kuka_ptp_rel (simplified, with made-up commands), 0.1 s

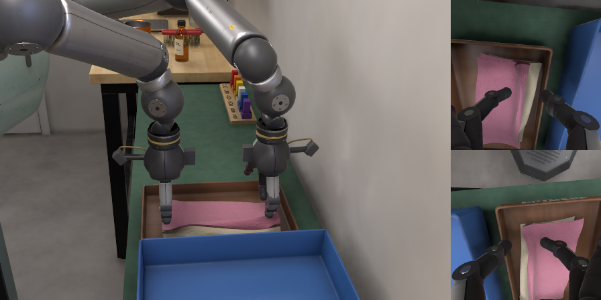R joints 118 8 -119 108 -58 19 75, 460 -4 79, -1 1 -100, -40 92 1, 40, tips 0 -29 145, 23 102 130, 0 28 147, -23 102 130. L joints 109 5 -124 65 -68 30 -96, 648 72 85, 1 0 -100, 40 -92 0, 40, tips 0 29 145, 23 -102 129, 0 -28 147, -23 -102 129. Torso joints 713. Base. Camera 782 -748 664, -23 84 -49, 96 28 3

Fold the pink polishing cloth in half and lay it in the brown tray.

R: PTP_REL {A1 1.97, A2 1.39, A3 1.68, A4 1.74, A5 -1.26, A6 1.71, A7 0.62}
R: GRIP(61.6)
R: SET_thumb({thumb_x 0.0, thumb_y -3.2, thumb_z 0.0})
R: SET_middle({middle_x 0.0, middle_y 4.4, middle_z 0.1})
L: PTP_REL {A1 2.00, A2 0.33, A3 1.15, A4 1.66, A5 -1.47, A6 0.74, A7 0.68}
L: GRIP(61.9)
L: SET_thumb({thumb_x 0.0, thumb_y 3.2, thumb_z 0.1})
L: SET_middle({middle_x 0.0, middle_y -3.4, middle_z 0.1})
